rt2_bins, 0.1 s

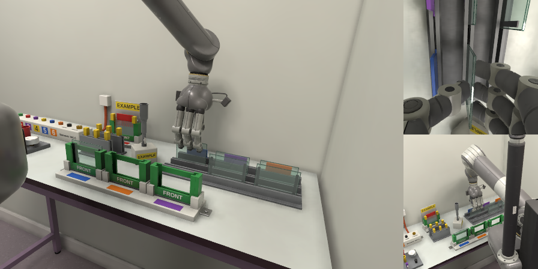R 622 106 89, -11 -3 -99, -95 -29 11, 0, tips 0 -11 175, 30 10 178, 0 10 177, -30 10 178. Camera 98 -325 328, 76 58 -30, 62 -78 7

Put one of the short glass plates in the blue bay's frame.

0 125 129 140 128 128 138 255 128 128 128 128 128 128 128 128 128 128 128 128
